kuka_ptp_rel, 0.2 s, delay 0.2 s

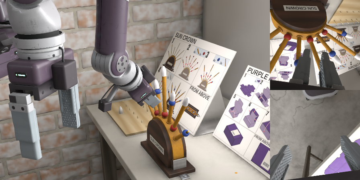R joints -17 20 18 126 0 16 17, 334 -104 1074, 0 0 -100, 0 100 0, 94. L joints -5 32 61 94 79 -50 -28, 329 335 966, 13 74 -66, -71 53 46, 21. Torso joints 873. Base. Camera 653 -517 1317, -37 86 -34, 92 38 -5

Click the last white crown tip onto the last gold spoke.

R: PTP_REL {A1 0.03, A2 0.02, A3 0.00, A4 -0.02, A5 0.03, A6 0.00, A7 -0.05}
L: PTP_REL {A1 11.37, A2 0.23, A3 4.98, A4 -2.15, A5 -11.54, A6 -2.63, A7 6.40}
L: GRIP(22.7)
